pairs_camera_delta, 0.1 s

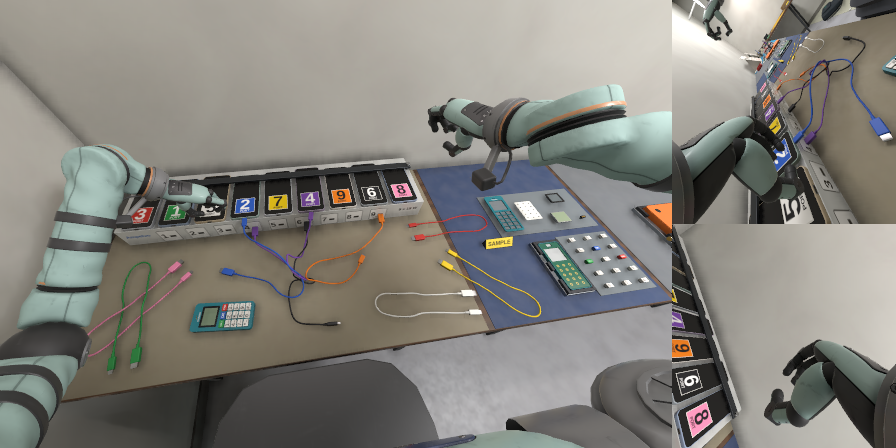R 189 -156 439, -1 11 99, -51 -85 9, 13, tips 14 21 90, 14 57 92, 5 36 63. L -293 -25 565, 2 44 90, -97 22 -9, 13, tips 14 -21 90, 14 -58 91, 5 -36 62. Base. Head -9 46. Camera 1329, 2 -58 -82

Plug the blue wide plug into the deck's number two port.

R: position x=+0 y=+0 z=-1 grip=+1 thumb thumb_x=+0 thumb_y=+0 thumb_z=+0 middle middle_x=+0 middle_y=+0 middle_z=+0 | L: position x=+2 y=+19 z=-10 rotation rx=-0.5 ry=-7.7 rz=-10.2 grip=-1 thumb thumb_x=+0 thumb_y=+0 thumb_z=+1 index index_x=+0 index_y=+0 index_z=+0 middle middle_x=+0 middle_y=+0 middle_z=+0 | base forward=+0 left=+0 turn_left=+0.0
